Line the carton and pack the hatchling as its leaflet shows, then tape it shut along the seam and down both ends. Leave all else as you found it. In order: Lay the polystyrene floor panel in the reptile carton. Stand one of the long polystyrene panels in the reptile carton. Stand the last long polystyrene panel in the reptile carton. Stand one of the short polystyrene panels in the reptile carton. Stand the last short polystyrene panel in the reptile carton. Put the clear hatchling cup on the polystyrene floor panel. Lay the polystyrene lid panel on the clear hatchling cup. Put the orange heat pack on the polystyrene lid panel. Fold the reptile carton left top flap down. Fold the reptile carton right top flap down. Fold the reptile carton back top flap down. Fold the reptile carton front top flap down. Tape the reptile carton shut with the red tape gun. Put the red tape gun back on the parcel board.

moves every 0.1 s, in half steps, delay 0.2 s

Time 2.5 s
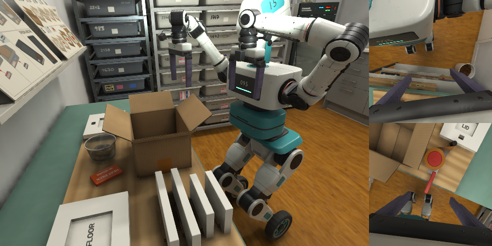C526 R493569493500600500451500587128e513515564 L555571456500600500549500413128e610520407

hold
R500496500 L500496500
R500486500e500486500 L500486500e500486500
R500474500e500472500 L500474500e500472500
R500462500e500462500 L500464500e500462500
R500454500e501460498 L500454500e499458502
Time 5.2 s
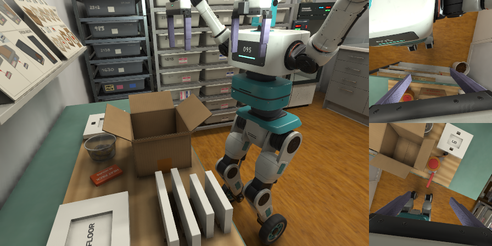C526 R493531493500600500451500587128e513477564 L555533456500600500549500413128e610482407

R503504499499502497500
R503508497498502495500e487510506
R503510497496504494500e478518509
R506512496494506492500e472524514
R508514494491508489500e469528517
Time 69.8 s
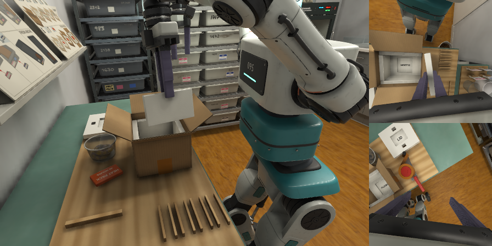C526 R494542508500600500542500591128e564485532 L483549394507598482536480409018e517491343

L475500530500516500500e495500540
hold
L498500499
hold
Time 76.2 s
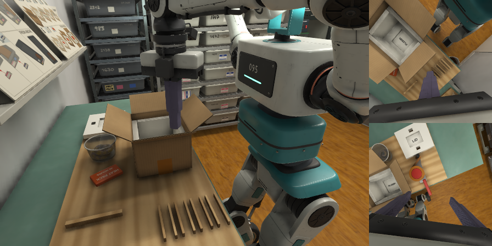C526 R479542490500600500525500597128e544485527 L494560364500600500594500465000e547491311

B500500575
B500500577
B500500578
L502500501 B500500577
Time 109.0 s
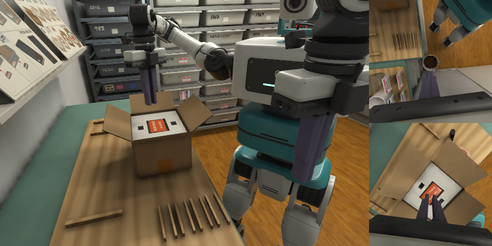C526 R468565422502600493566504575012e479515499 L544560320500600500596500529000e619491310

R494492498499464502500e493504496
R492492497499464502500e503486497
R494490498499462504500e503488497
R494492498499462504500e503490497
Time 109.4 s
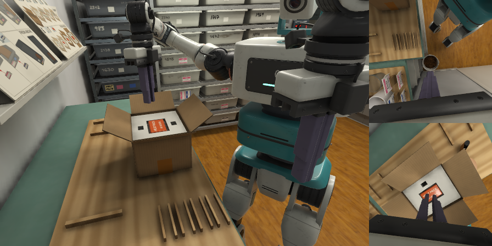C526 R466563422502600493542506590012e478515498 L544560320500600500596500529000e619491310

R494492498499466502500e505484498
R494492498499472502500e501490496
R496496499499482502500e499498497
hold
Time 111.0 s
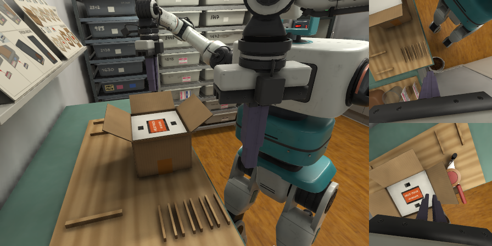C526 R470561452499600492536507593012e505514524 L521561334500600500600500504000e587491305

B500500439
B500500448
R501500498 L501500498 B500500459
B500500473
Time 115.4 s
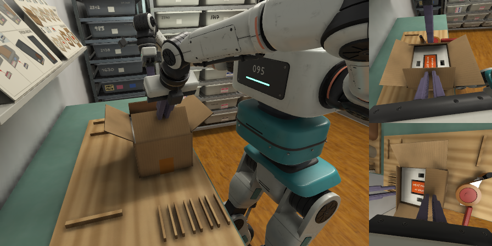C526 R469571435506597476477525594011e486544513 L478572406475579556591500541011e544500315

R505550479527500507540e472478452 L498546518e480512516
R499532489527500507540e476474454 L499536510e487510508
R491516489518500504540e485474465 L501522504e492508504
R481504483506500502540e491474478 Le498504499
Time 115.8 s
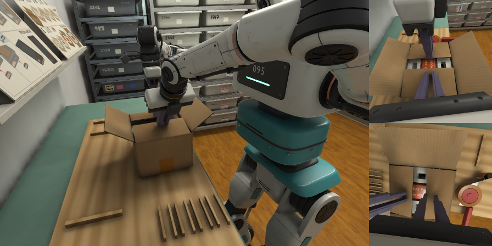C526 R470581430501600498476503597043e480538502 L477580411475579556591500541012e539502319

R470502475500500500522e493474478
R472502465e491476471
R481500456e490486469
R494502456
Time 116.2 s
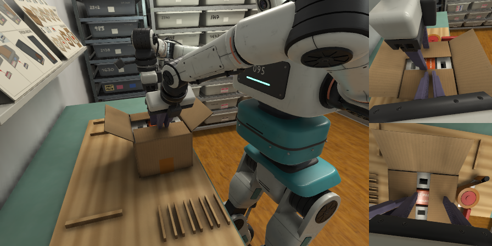C526 R466582424500600501476499597084e477532495 L477581412475579556591500541012e539502319

R499510472
R499516489
R499514497
R500512500
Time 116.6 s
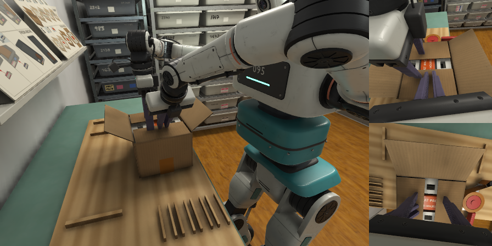C526 R465583418500600501476499597084e476532490 L478582411475579556591500541012e539503319

R500510500498500499500
hold
hold
hold
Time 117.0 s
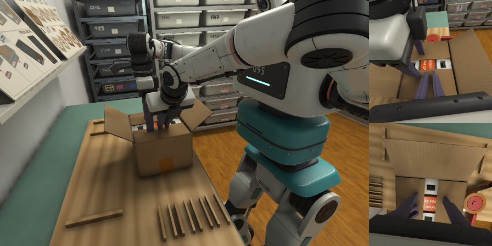C526 R465584418500600500476500597084e476532491 L478582411475579556591500541012e539503319

hold
L497500497
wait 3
L515474494
L532448492
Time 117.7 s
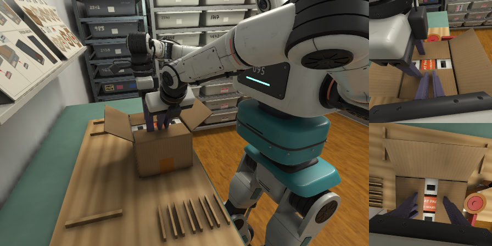C526 R465584418500600500476500597084e476532491 L477582411475579556591500541012e539503318

L559440506500504500500
L578446525500508500500
L588450532501512498500e540458501
L591454536501514498500e537462502
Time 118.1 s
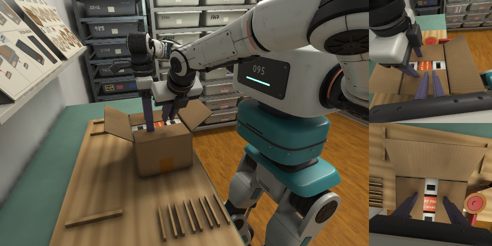C526 R465584418500600500476500597084e476532491 L487571411475579556592501539012e547495316

L595466537501510498500
L598480536501508498500
L598500536
L588524534
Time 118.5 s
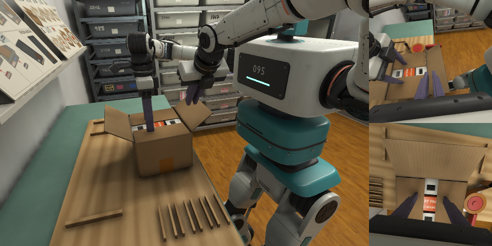C526 R465584418500600500476500597084e476533491 L508562419480579558595500532012e556486317

L550560526
L511592517
L490602516
L486590516500500500500
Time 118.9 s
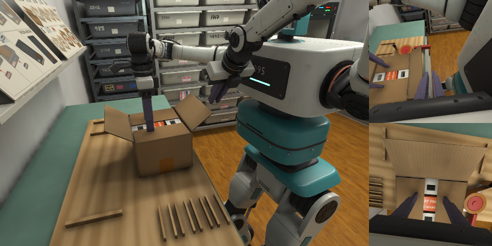C526 R465584418500600500476500597084e476532491 L522571426481579558595500531012e557478329

L476536509
L466480501500496500500
L464446494500494500500
L461436491500494500500
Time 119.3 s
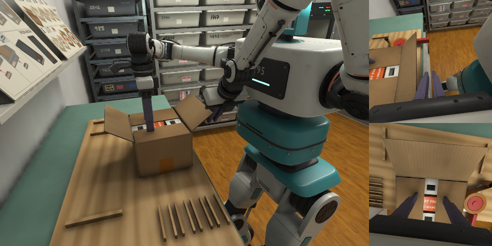C526 R465584418500600500476500597084e476532491 L518584428481579558595500531012e551479337

L454438486500494500500
L446444484500492500500
L439456481500490500500
L431468479500490500500e494512487
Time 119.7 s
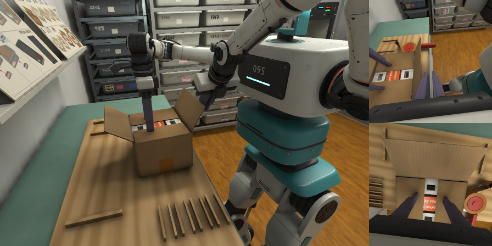C526 R465584418500600500476500597083e476533491 L509571426478579557593500536012e552483326

L426484477500488500500
L424498476501486503500
L426516477501486503500
L431532479499486502500
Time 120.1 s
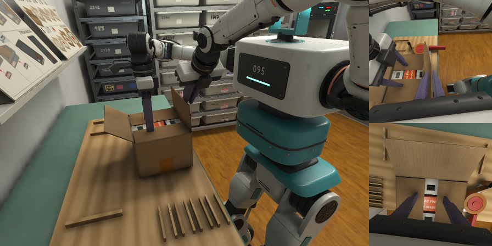C526 R465584418500600500476500597083e476532491 L495565421474579555590499543011e549486324

L445548481499488502500
L458554486499488502500
L474554489499490502500
L486548493499492502500
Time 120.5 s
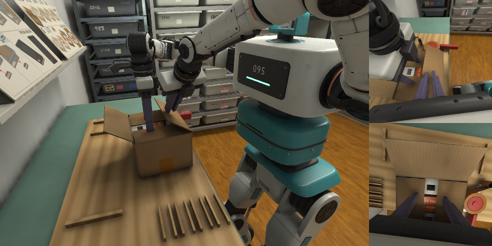C526 R465584418500600500476500597083e476532491 L482573418469579553586499551011e544490327

L495530496
L499512497498498499500
hold
hold
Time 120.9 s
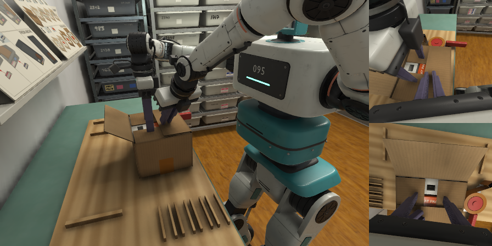C526 R465584418500600500476500597083e476532491 L479580417466578552583500555012e542490330

R497476501 L502506501501490503532
R495448502499502497500e503468497 L502504501503482503500
R495458502e504470501 L504504501502486501500e514472534
Le498502499
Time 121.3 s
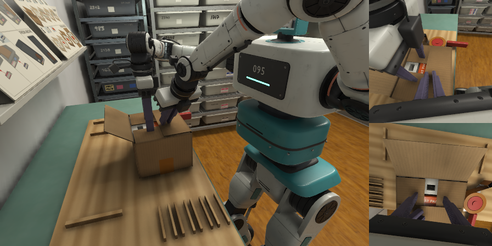C526 R465580418500600500476500597084e476529490 L479580416462577551580500559012e545485335

R498500499 L503506499498500499500e489520477
Le486528468
Le483536463
Le480546459
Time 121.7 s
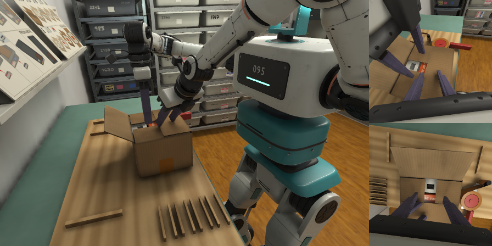C526 R464577418501600499477501597084e476528490 L479580417460577550578501563044e543488332

R500500500 L504506501e480554455
Le477562456
Le477570456
Le479572461
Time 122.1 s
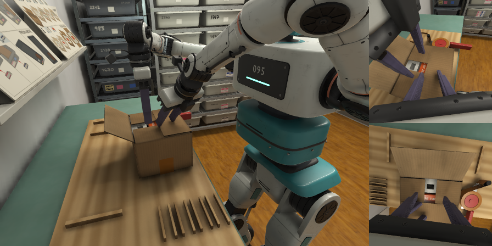C526 R464577418501600499477501597084e476528491 L479580417459577549578501563044e539499323

R493496502498504499460 L503506499500498500500e483566471
R463476510493516496460 L503506499504488501500e492532487
R435458518486526491460 L504506501505478504500
R421454520482530490500 L505506504505474504500
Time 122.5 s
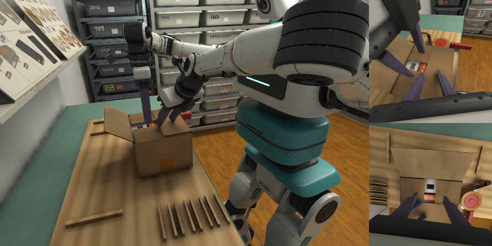C526 R463576419501600498480502598084e477527492 L479580416458577549577501564044e536510317

R419458521482532490460 L505506504505474504500
R417462520482532490469 L505506504504474506500
R416466518482532490500 L502506505504472506500
R411480512482532490500 L502506507502472505500
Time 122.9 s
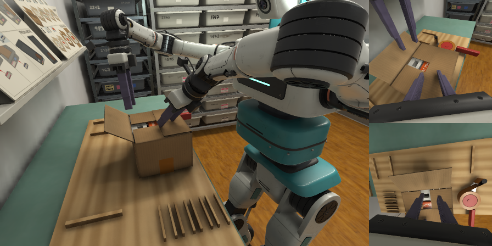C526 R446566423508598484504516599044e477526493 L480580416446573543562501578044e535509319

R409496507484532492500 L501506509502472505500
R410510503484532492500 L501506509502474505500e479498543
R418524497482532492500 L502506505501472504500
R443554493482534490500 L503504503501472504500
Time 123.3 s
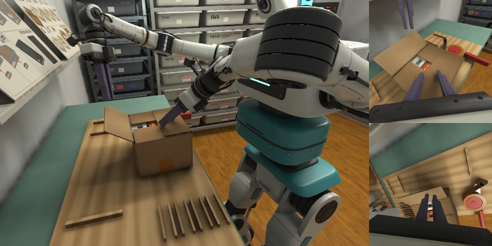C526 R427562426511594469529527592012e476526487 L480580417435569532545501590044e531510326

R465580490484532490500 L502504505502474505500
R480590489486530493500 L502504505502474505500
R496576488487526494500 L503506503501478503500
R520530496492518493500 L504510501500488500500
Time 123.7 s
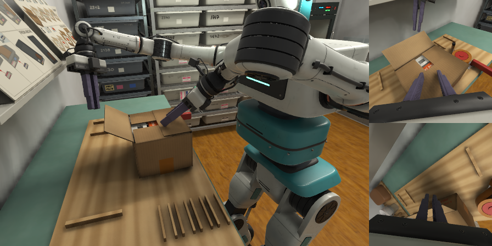C526 R416575425509589455552534578012e475535488 L480580418426565519526500597044e527510336

R539484503498510495500 L503514499
R544452507500510494500
R544440509502512488500 L504514499
R549440512503516484500
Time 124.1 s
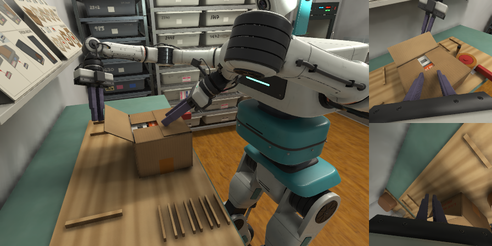C526 R421579425507586450563535569012e478538498 L480580418424563514518500598044e526511339

R557448519506518483500e519474536
R566462523504520482500
R572476525505522480500
R574490523506524477500
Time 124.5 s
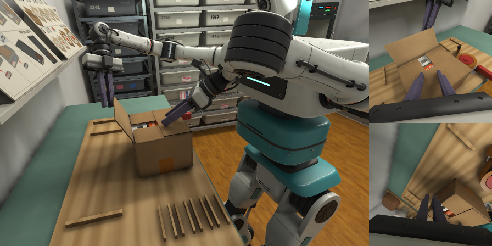C526 R432567428510587451575526561012e482533506 L480580418424563514518500598044e526511339

R574502523506526477500
R573520523506526477500
R564536522505528479500
R551550518505526480500
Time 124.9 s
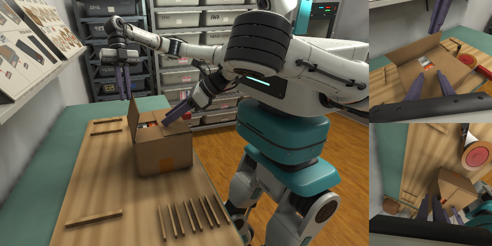C526 R448566433513587452588512546012e489535517 L480580418424563514518500598044e526511339

R540556514506522483500 L502512501
R525554507505518487500 L489502502
R513548505504514489500 L472492507
R506530502 L451492519
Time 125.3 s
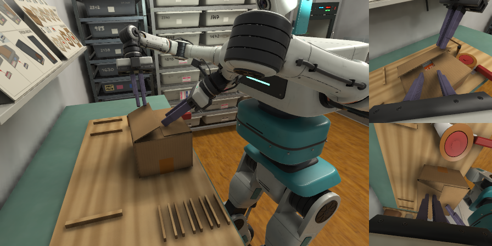C526 R458576436514587452596500528012e496538524 L479580418424563514518500598044e526511339

L443500529e492506529
L462510523
L485512512
R498504499 L497514503
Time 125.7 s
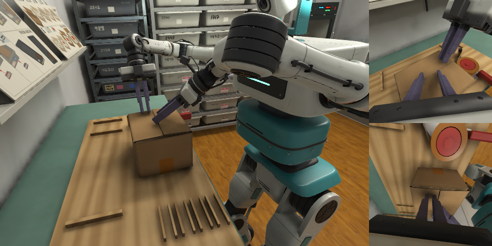C526 R459580436515586452597496523013e496539525 L469579423425564514518500598044e525512343

L501516503
hold
hold
L503514499
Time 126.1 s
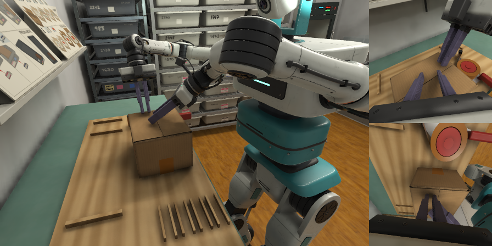C526 R460580436516587453597495524012e496539524 L468580424424563514518500598044e524513344

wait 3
R496502499
hold
hold
R495500502500502500500
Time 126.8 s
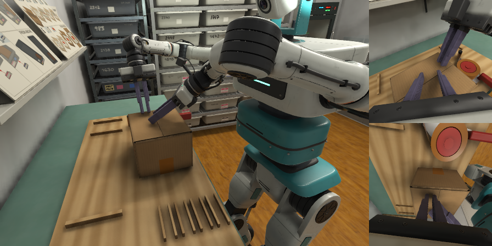C526 R459580436516587453597495524012e496539524 L468580424424563514518500598044e524513343

R488482515500506500500
R485464526500508500500
R489472520500506500500
R496490507e500512500 Le498504499
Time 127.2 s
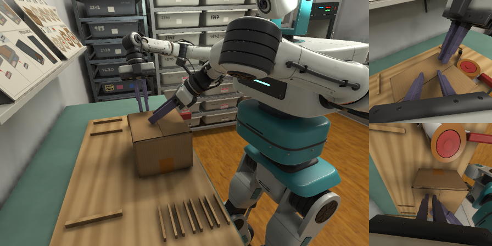C526 R457577439514587452598496520012e497538525 L468580424424563514518500598044e524513343

R497500501e498524495
R498502499500500500500e496528492
Re494532492
Re491530489
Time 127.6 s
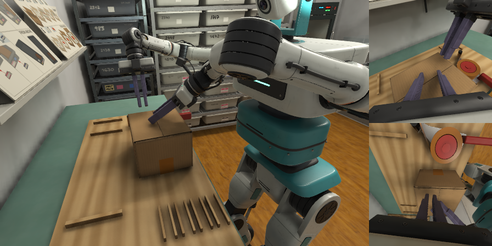C526 R457575440513587452598496519012e496542525 L468580424424563514518500598044e524513343

Re493532489
Re492534487
Re491534484
Re491538482
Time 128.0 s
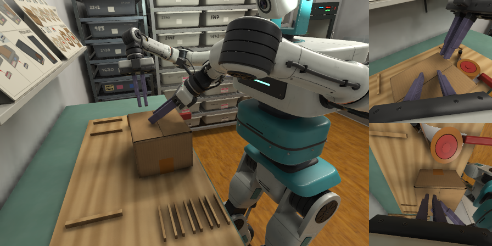C526 R457575440513587452598496519012e495549522 L468580424424563514518500598044e524513343

Re489538477
Re488542473
Re490548469
R497502501500500500540e490546467
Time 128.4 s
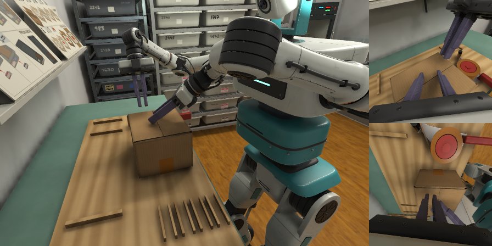C526 R457575440513586452598496519012e492558518 L468580424424563514518500598044e524513343

R486500510500512500540e500528487
R474498521499528502540e516506516
R467500529499538504540e525496532
R463502527499538504540
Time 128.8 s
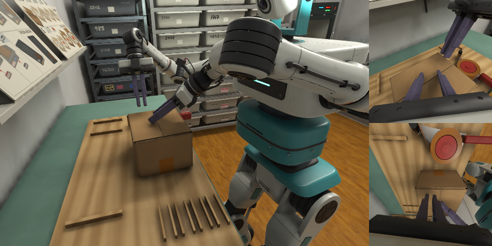C526 R454575442507586450600496509012e493564515 L468580424424563514518500598044e524513343

R464504526497538501540
R464504526497538501540
R466504526497538503525
R466504526499538504500
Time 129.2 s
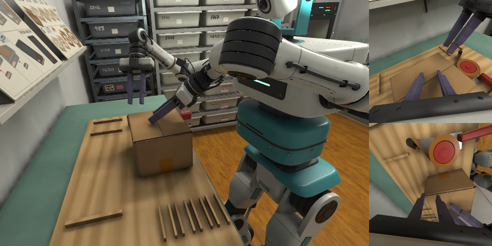C526 R447575448491585449598498480054e499562522 L468580424424563514518500598044e524513343

R465506528499538504500
R465506528499538504500
R465504528497538501500
R465504528497538501500
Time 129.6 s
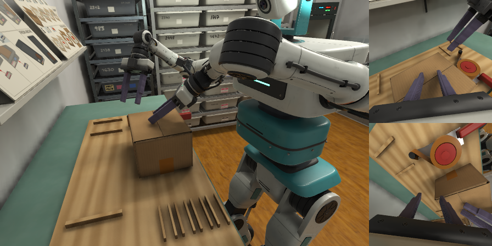C526 R439576455474584453588500452060e504560528 L468580424424563514518500598044e524513343

R466504531499538504500e515498512
R466504531499538504500
R466504531497538503500
R467506533497538503500
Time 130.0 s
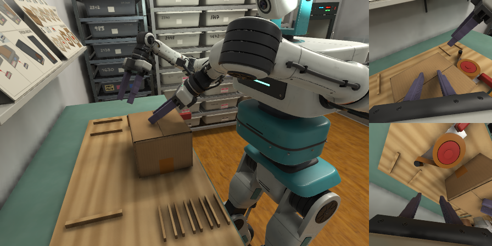C526 R432577461460583461570501429060e507560530 L468580424424563514518500598044e524513343

R469508534498538506500
R471510536497538508500
R474512540494536511500
R479518543493534514500e535532510
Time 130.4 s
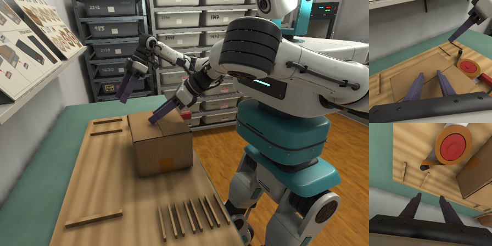C526 R426578469447580473547501412060e510559532 L468580424424563514518500598044e524513343

R488526549491526520500e549584493
R496532554489520526500e572618480
R508538556489512532500
R520540551490502535500
